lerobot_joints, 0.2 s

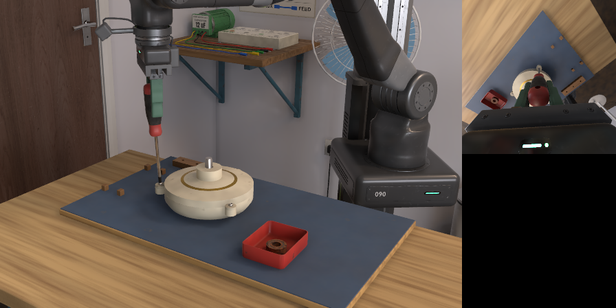R joints 57 50 38 0 92 -160, 365 -592 215, 0 0 -100, -98 -22 1, 32. Torso joints 430. Camera 1434 -517 529, -93 6 -36, 6 100 1
{"j1.pos": 57.0, "j2.pos": 50.1, "j3.pos": 37.6, "j4.pos": -0.4, "j5.pos": 92.2, "j6.pos": -159.8, "grip.pos": 29, "t1.pos": 430.1}

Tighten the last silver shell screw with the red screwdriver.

{"j1.pos": 57.1, "j2.pos": 50.3, "j3.pos": 37.8, "j4.pos": -0.4, "j5.pos": 92.0, "j6.pos": -141.6, "grip.pos": 20, "t1.pos": 429.8}
